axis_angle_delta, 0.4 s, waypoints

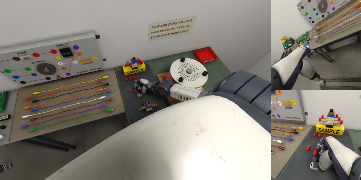R 443 -269 794, 20 60 -77, 95 -30 1, 15, tips 17 26 107, 18 68 108, 7 43 71, -10 40 62, -21 39 57. L 318 380 932, 0 0 -100, -100 0 0, 96, tips 15 12 123, 21 -106 124, 4 -106 125, -13 -107 122, -28 -104 102. Base. Head -34 60. Camera 104 -37 1525, 41 -28 -87, -56 -83 0

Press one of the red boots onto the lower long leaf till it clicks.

right position: 0.1 0.0 3.6; rotation: 0.90 0.06 0.43 0.3; gripper: 1.4; thumb: 0.0 0.0 0.0; index: -0.1 0.0 0.0; middle: 0.0 0.1 0.3; ring: 0.0 0.0 0.3; little: 0.0 0.0 0.3
left position: 0.1 0.0 0.0
base: 0.0 0.0 0.0
head: -0.1 -0.1
